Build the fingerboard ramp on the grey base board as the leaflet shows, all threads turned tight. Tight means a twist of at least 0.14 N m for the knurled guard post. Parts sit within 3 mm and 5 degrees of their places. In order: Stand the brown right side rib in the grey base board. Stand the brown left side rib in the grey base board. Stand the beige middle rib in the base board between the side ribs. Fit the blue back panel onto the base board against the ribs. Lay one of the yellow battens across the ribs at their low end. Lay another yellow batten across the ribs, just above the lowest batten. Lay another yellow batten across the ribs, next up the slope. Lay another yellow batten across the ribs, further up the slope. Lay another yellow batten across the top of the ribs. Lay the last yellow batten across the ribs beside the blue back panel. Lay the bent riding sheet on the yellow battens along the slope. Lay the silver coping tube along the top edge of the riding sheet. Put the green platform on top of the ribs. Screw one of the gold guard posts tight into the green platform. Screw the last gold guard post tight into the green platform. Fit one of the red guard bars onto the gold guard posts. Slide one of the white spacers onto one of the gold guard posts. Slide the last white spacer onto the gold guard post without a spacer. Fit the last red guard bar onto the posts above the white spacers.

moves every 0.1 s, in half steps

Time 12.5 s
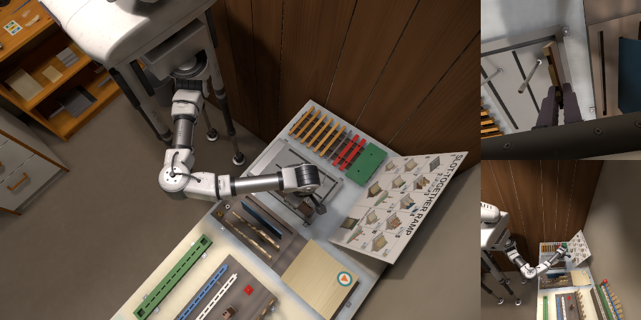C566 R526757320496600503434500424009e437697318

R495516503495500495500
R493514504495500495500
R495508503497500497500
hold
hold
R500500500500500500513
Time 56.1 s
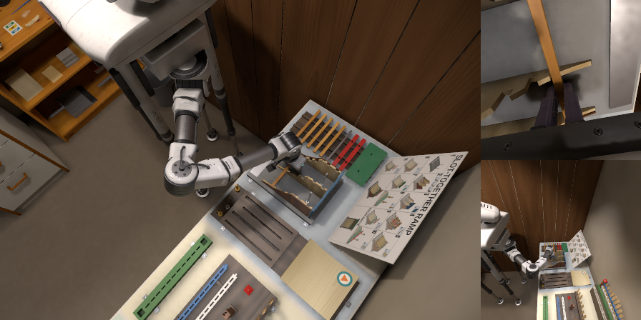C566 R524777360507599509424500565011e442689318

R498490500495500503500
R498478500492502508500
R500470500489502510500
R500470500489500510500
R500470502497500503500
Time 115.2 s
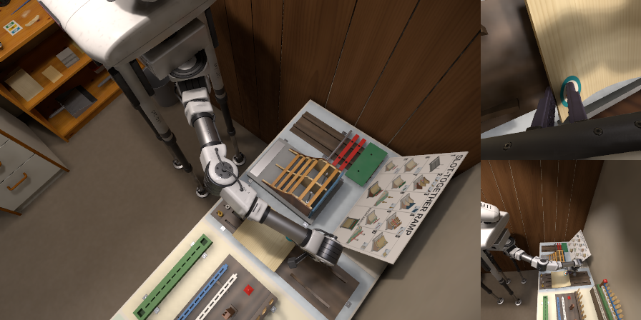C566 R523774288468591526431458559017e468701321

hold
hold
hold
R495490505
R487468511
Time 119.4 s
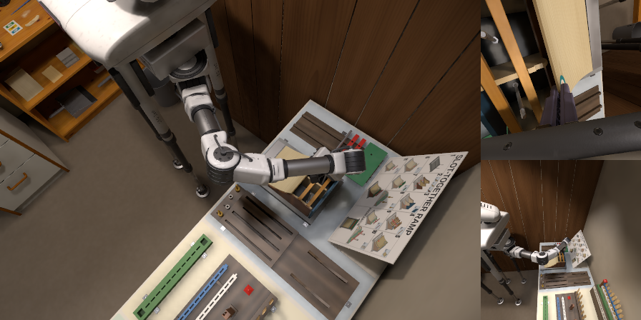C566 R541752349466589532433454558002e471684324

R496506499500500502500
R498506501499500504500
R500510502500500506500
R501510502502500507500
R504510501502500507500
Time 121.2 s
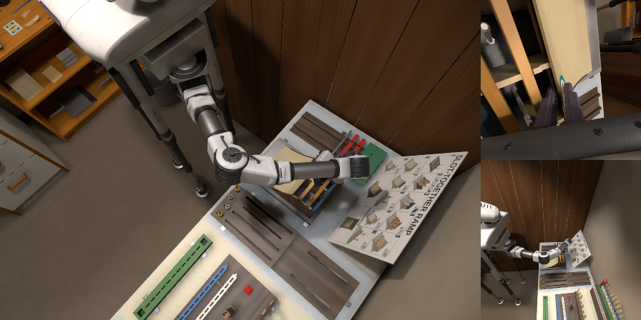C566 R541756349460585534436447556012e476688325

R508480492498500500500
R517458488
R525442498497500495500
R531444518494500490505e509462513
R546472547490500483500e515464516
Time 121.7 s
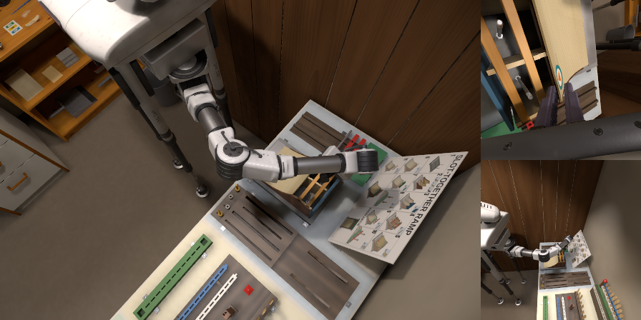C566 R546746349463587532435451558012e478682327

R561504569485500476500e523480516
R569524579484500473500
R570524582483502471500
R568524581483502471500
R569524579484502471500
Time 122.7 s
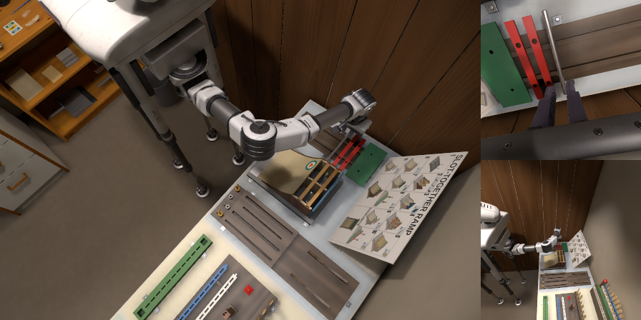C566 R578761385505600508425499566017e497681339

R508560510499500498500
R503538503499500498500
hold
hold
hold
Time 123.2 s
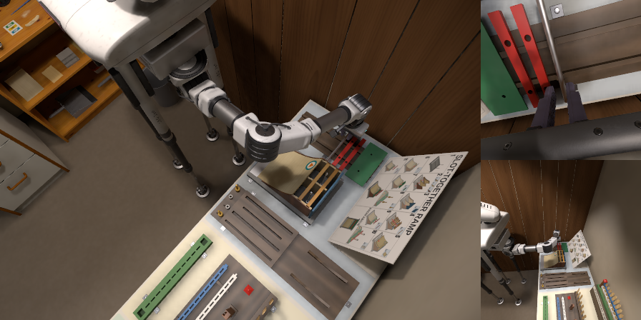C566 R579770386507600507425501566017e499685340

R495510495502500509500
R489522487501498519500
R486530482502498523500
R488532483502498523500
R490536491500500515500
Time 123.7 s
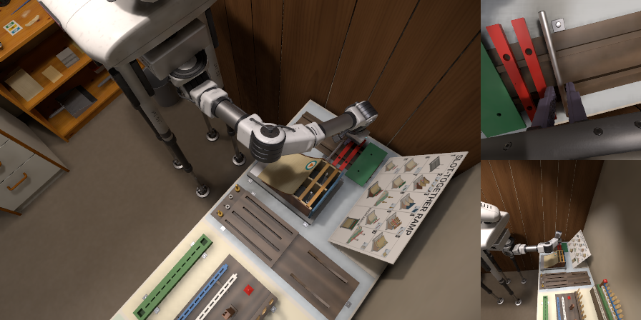C566 R576775383492599508425488565017e502690342

R494536499
R498524501
R500508500500500500500
hold
R500498500500500500490
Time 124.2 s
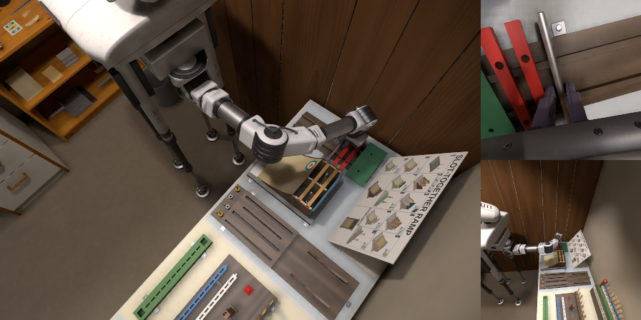C566 R576780383489599508425487565017e503693342

hold
hold
hold
hold
hold
R500464500
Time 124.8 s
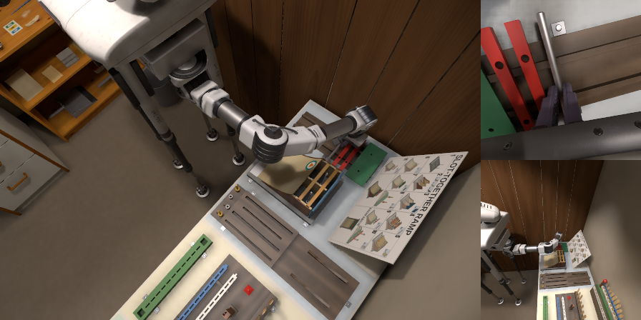C566 R575779383489599508425487565009e503693342

R500428500
R500402500
R499394498
R492392490e478440499
R481402479e467442492
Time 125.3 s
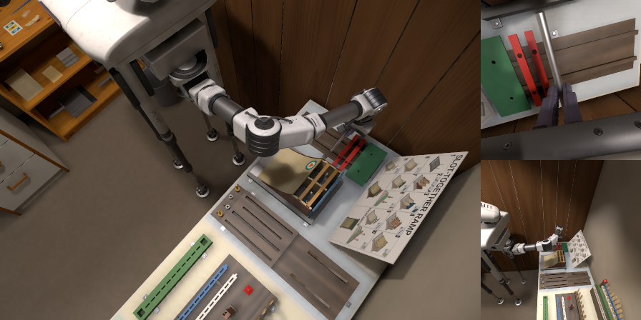C566 R574753382490599508425487565009e499680342

R460430455e449456475
R443460432502500500500e430472460
R432486419e419484453
R430500417e417494454
R430506417500500500500e416520450
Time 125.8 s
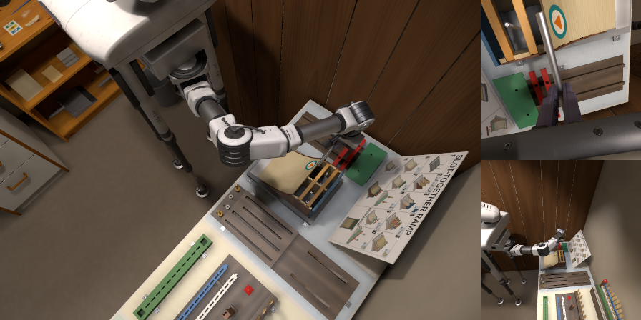C566 R559746363490599509425487565009e481672332

R428506416502500499500e413526453
R428504416e412514464
R432504419
R443512432
R457520448
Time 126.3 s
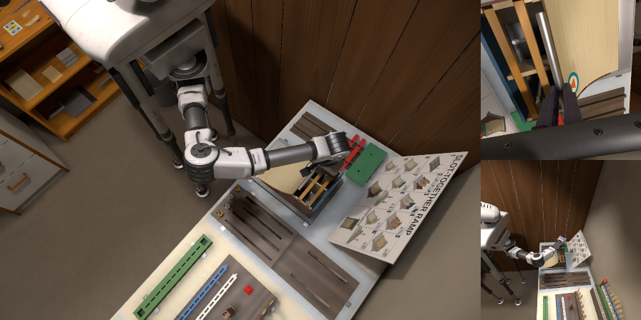C566 R542748342491599510425486565009e459676323

R476516473
R492506492
hold
hold
R500506498
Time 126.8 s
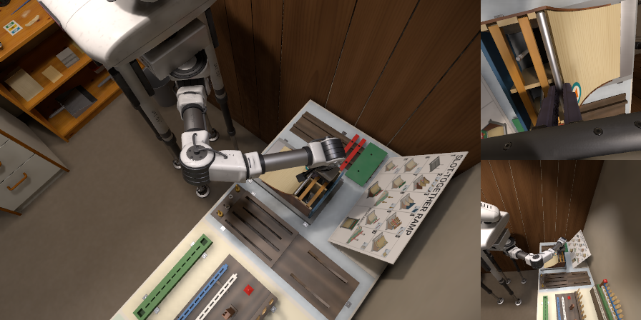C566 R540750340490599510425486565009e456677322

R500510498
R500512500
R500508500
R498504500
R499500498
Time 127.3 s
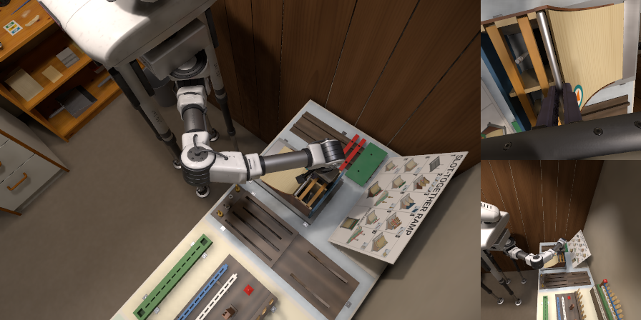C566 R539752340490599510425486565009e456678322

R499500498
hold
hold
R500500500500500500506
hold
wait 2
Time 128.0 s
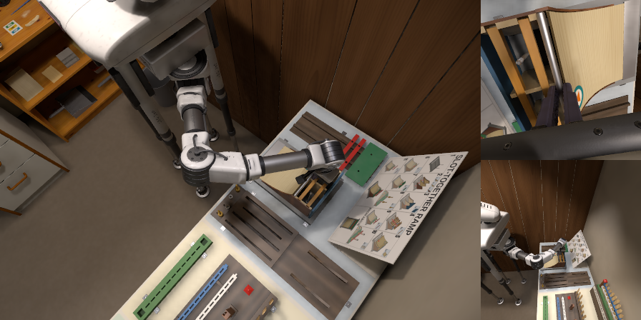C566 R539752340490599510425486565014e456678322

hold
hold
hold
hold
R524482510
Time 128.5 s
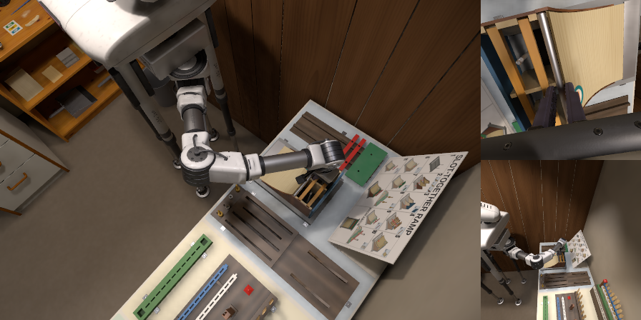C566 R540752340490599510425486565015e456678322

R550466521499500498540
R577476530495500497540
R593496534493500496540
R602506538495500495540
R603506540495500495540
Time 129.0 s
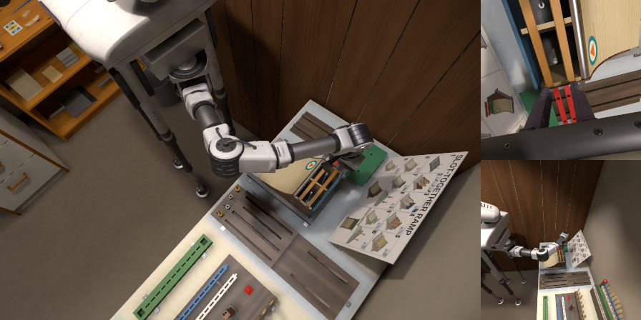C566 R562748348494600506425491565036e475678327

R601506540495500495540
R602506538493500494540
R602510536493500494500
R600516537495500495500
R587532532495502495500
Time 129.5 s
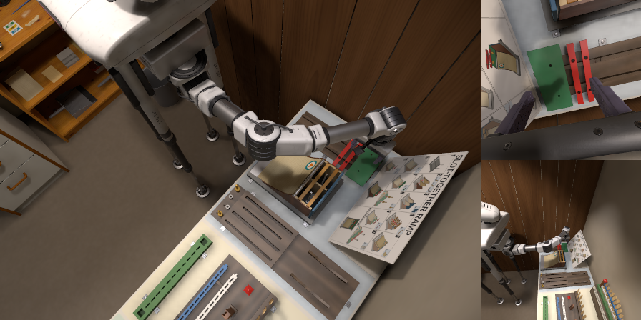C566 R589751359498600502425497566083e499683340

R572548526
R551558519497500497500
R534564513
R519566505
R508562502499500498500
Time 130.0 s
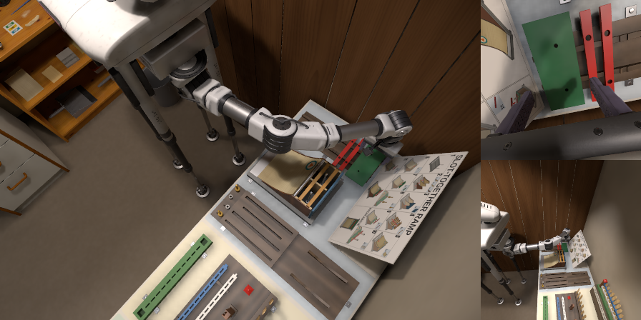C566 R599766363499600500425500566083e511693350

R502538500
hold
hold
hold
R500524498
R500548498
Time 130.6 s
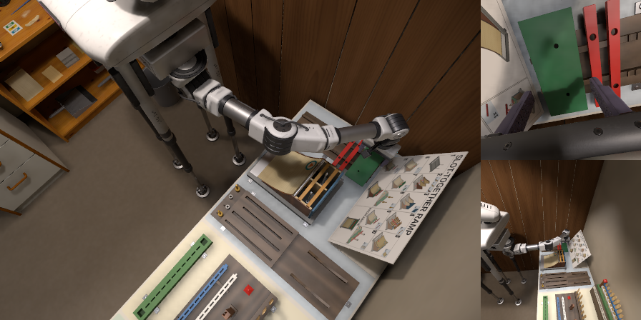C566 R599771363500600499425501566083e511697350

R500556500500498500500
R500544500
R500524500
hold
R500500500
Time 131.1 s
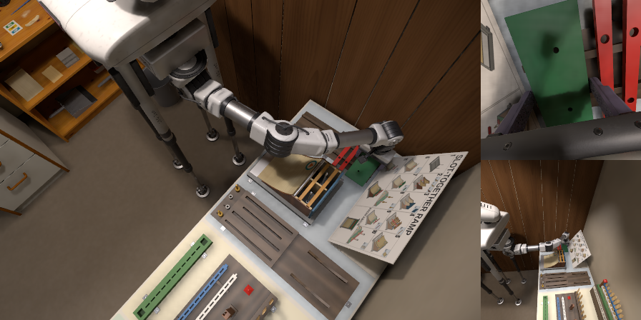C566 R599780363500600499424501565083e512702351

R500500500500500500490
R500500500
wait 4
R500500500500500500494
hold
hold
R500468500
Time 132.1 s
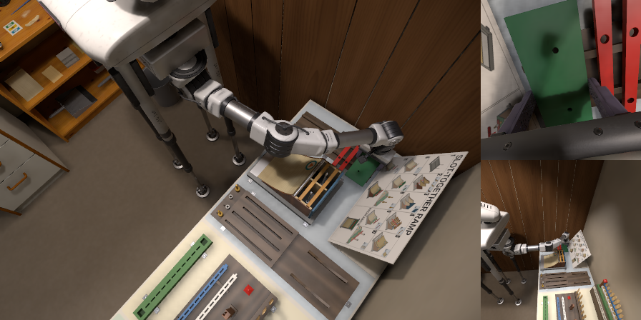C566 R599780363500600499424501565077e512702351

R500434500
R499408498
R493402496
R482402489
R468408482
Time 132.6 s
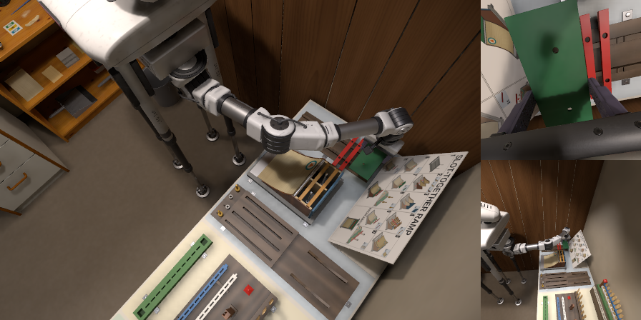C566 R598758362500600499424501565077e508690348

R450422471
R434440461
R423460454
R416476450e418464450
R412488449
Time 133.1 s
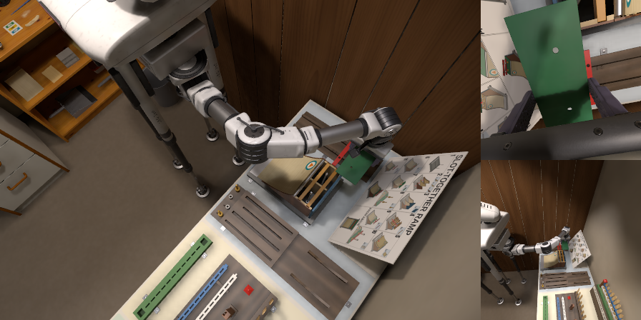C566 R580744351500600499424501565077e491678336

R412492449
R412494449
R412494449
R414494450
R421498453
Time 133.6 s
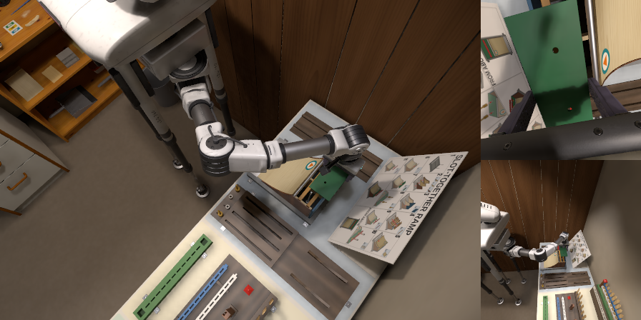C566 R557742337500600499424501565077e467673326

R442516467
R468530482
R485524492
R497510497
hold
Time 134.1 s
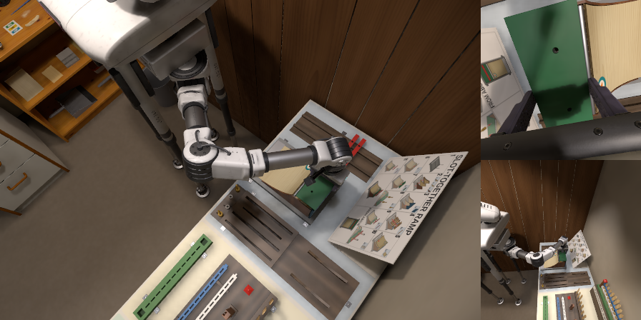C566 R548747332500600499424500565077e459675323

hold
R500504502
R500510502
R500514500
R502516500
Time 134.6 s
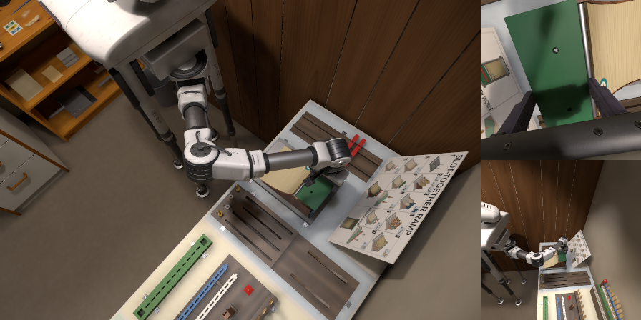C566 R548749333500600499424500565077e459675323

R500510500
hold
R500500500
hold
hold
R500502500505500505500
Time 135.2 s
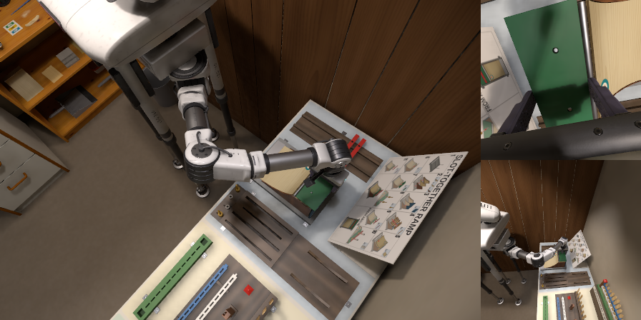C566 R548750333499600500424500565077e459676323

R498506500508500508500
R500508500510500511500
R500508500508500510500
R500504500505500505500
R500502500
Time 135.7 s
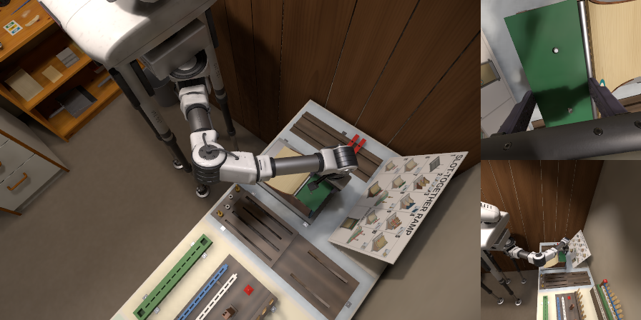C566 R548752333492599506425490565077e463679323

hold
hold
R500500500500500500510
R500500500500500500507
hold
hold
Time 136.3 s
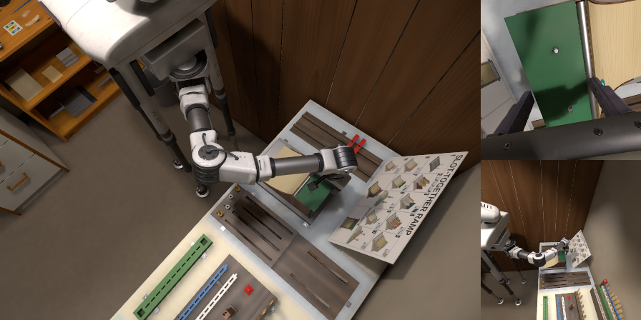C566 R548752333492599506425490565084e463679323

hold
hold
R494482500500498500500
R483452502500494500500
R458444502498486500460
R425466504499474498460
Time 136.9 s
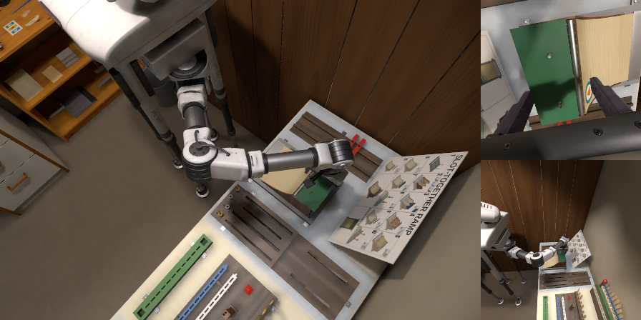C566 R542743333492600505420491559084e458675323

R404494505499466498460
R398510505499464498500
R397516507499462498460
R395520507499462498464
R397518507499462496500
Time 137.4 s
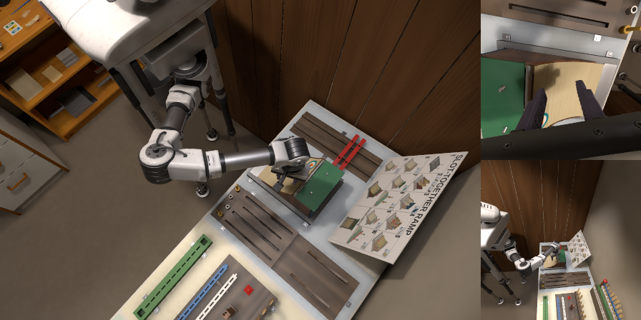C566 R514746334494600501404494529044e431674323

R397518507499464498500
R397518507499464498500e394506527
R397518507500464498500e392510535
R397518507501464496500e390516545
R398520505501462496500
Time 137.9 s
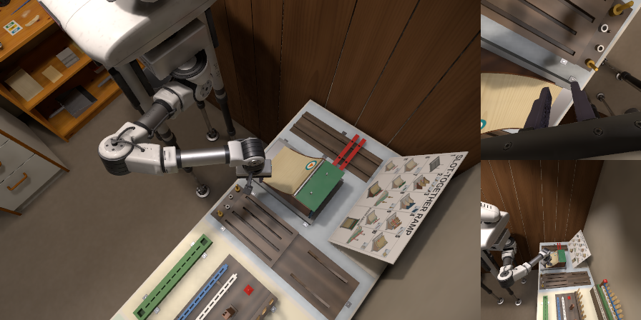C566 R487751336498600500400498495030e402677331

R408528506500466498500
R424540506500472498500
R448552503500480498500
R468560502500490500500
R487548501500496502500
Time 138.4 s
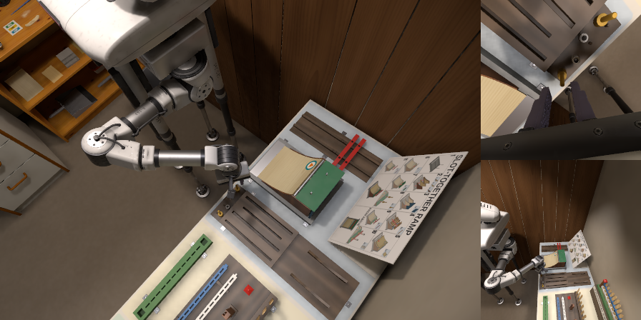C566 R472764337500600500403500476030e383684341

R498524501
hold
hold
hold
R500526500
R498552500
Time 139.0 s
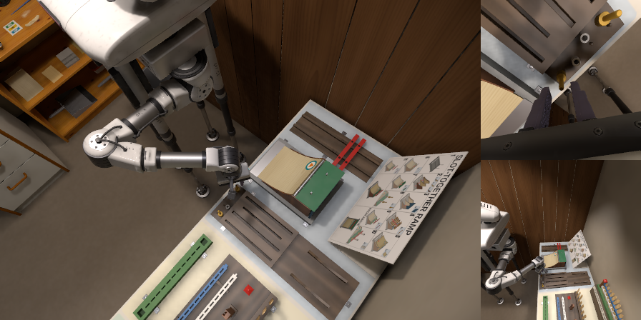C566 R472767337499600500403499476030e384687340

R500560500502500499500
R500554500
R500546500
R500538500
R500522500
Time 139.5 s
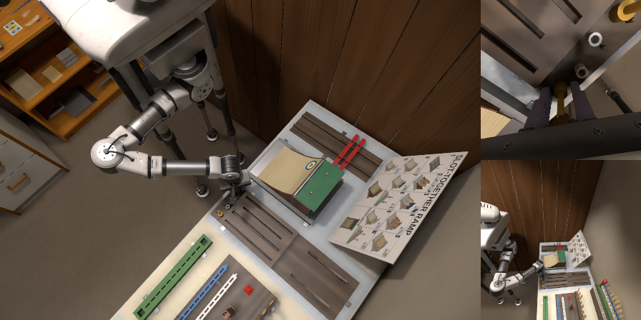C566 R472781338500600501403500476030e385694338

hold
hold
R500500500500500500483
hold
R500500500
hold
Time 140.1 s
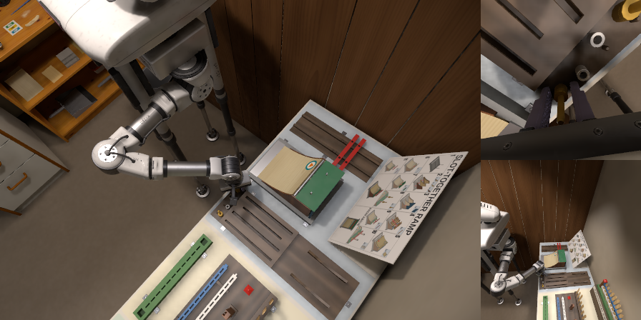C566 R472782338500600501403500476021e385695337

hold
hold
hold
R500500500500500500493
R500500500500500500504
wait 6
R504464501500496500500
R512428501500492500500
R537414501498482500500e526460488
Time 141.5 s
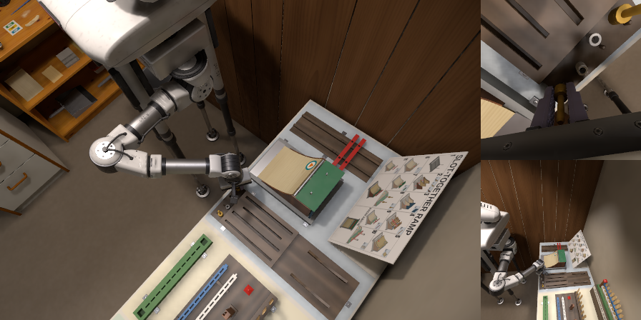C566 R473774338500600501404500473018e385690338

R564420501500470500500
R586438501500458500500
R600456502500452500500
R606466504500448500500
R606466504500448500500
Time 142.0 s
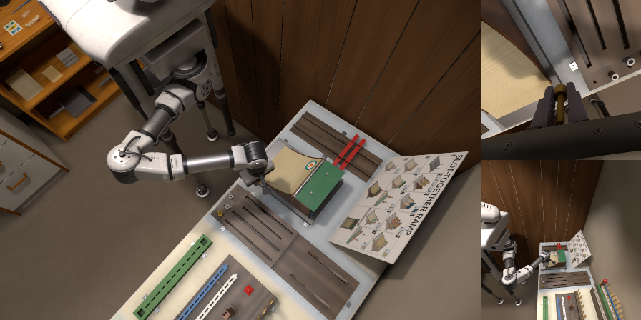C566 R495759338499600500420500439018e407685326

R607466502500448500500
R607466502500448500500
R606466504500448498500
R604466503499448498500
R605466502499448498500
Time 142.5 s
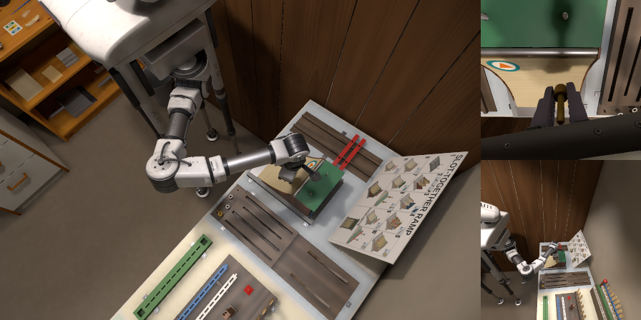C566 R524750339499600500458500409018e435684319

R607466502500448500500
R606466504500448500500
R600472504498450500500
R576496502499462498500
R548518500499476498500
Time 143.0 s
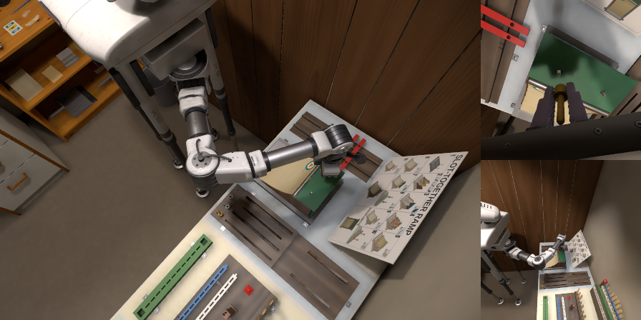C566 R550743340499600500501500400018e461684321

R521520499
R506508501500496500500
R500500500
hold
hold
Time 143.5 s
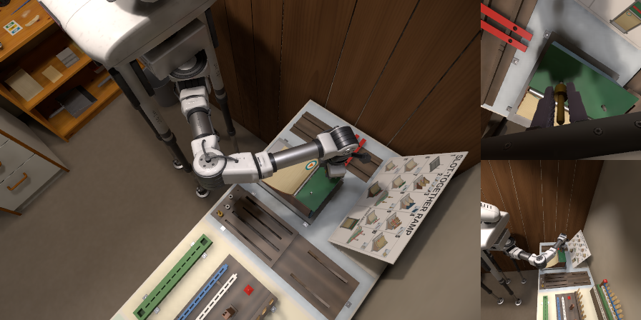C566 R552746340499600500506500400018e464686322

R500504498500502500500
R500510498
R500514500
R498514500
R498510500
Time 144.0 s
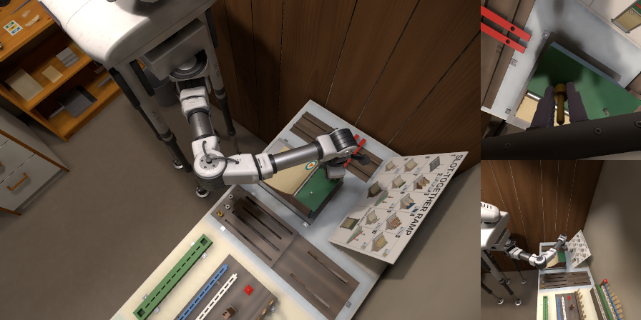C566 R552749340499600500505500400018e464687321

hold
R500500500
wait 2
R500504500
R500510500
hold
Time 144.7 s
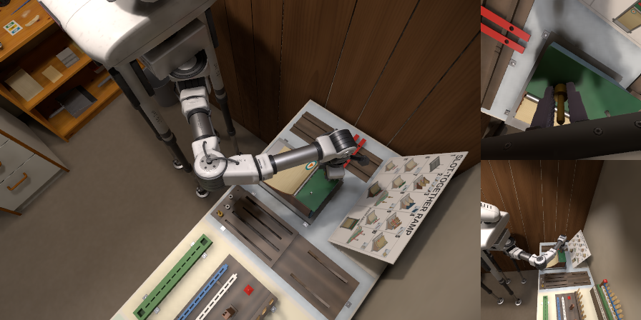C566 R552750340499600500505500400018e464688321

hold
R498504500500546500500
R498504500500592500500
R498504500500612500500
R498504500500614500500
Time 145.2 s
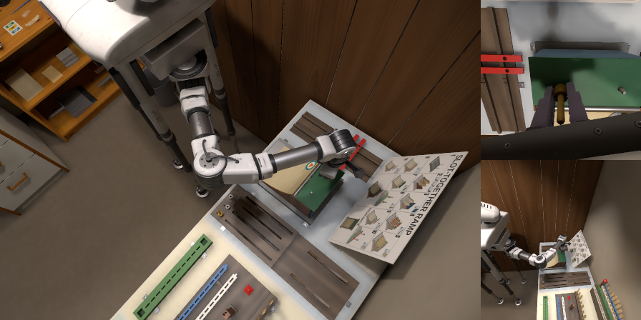C566 R552750340500600500446499416018e463686321

R498504500500616500500
R498504500500616500500
R500504500500614500500
R500504500500614500500
R500502500500616500500
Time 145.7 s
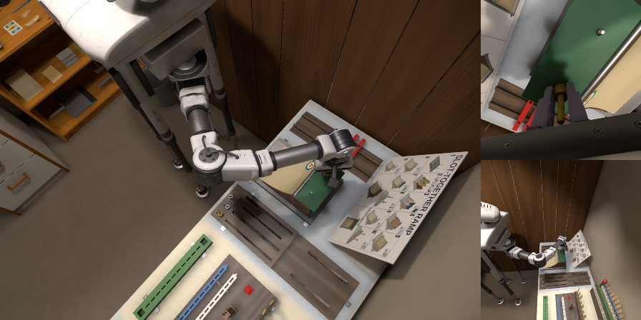C566 R552750340500600499400500504018e464682322

R500502500502616500500
R500502500500614500500
R500502500500614500500
R500502500500614500500
R500502500500612500500
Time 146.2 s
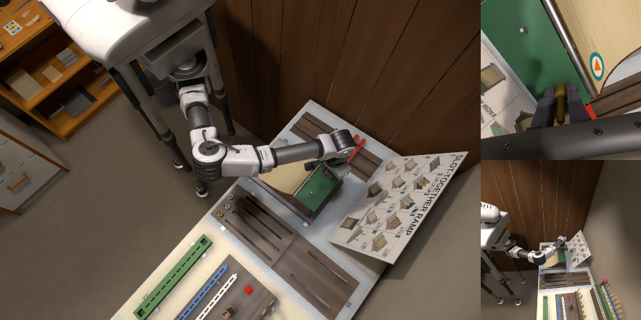C566 R552750340500600499454500589018e464676324

R500502500500612500500
R500502500500614500500e501496502
R500502500502614500500
R500502500502614500500e501494502
R500502500500614500500e500504498
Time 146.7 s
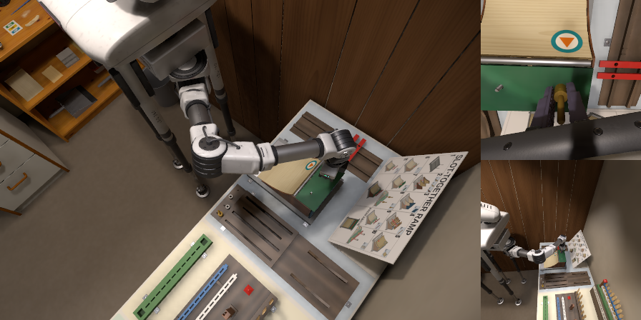C566 R552750340500600500553501585018e464673325

R500502500500614500500e501510496
R500502500500614500500
R500502500500612500500e500506498
R500502500502612500500
R500502500502614500500e502500500
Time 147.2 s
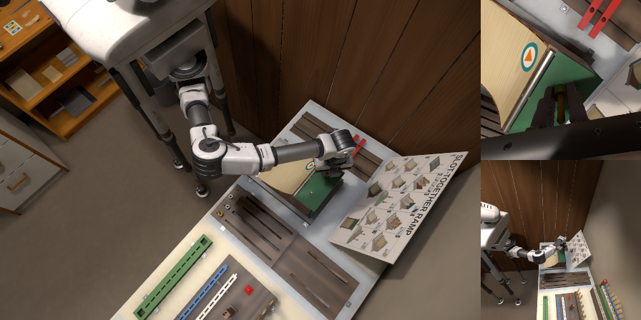C566 R552750340500600500600500498018e464674325

R500502500500614500500e500508498
R500502500500614500500
R500502500502614500500
R500502500500606500500
R500502500500568502500
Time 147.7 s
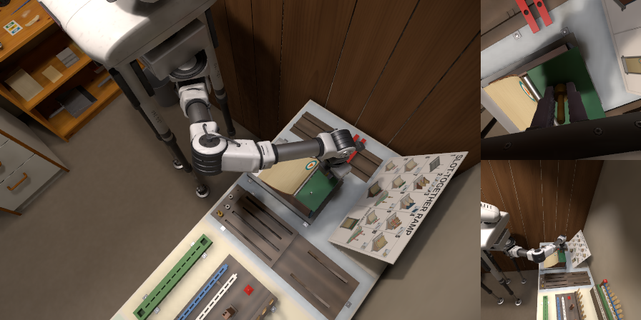C566 R552750340500600499553499415018e465671326

hold
R500502500500504500500
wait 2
R500502500500498500510
R500502500500498500507
hold
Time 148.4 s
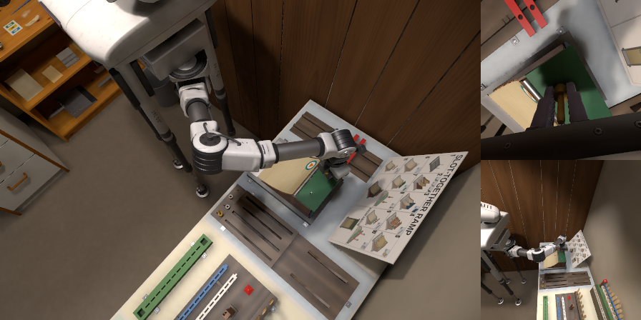C566 R552750340500600499549500413022e465670327

hold
R500500500500492500500
R500500500500454500500
R500500500500412500500e495526488
R500500500500392500500
